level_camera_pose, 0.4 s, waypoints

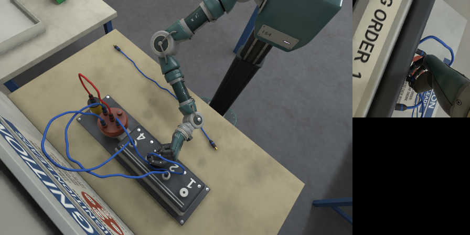R 0 787 193, -96 14 -25, 22 -19 -96, 7, tips 6 36 123, 24 56 125, 0 61 126, -11 43 56, -22 42 51. Base. Camera 930, 11 90 42, 99 -12 0
R500697298404514475522481404007t500500500i500500500m500500500r500500500l500500500 B500500500

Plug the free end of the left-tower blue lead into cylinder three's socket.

R499696299404515476521482404010t500499500i500502500m500501500r501499500 B500499500
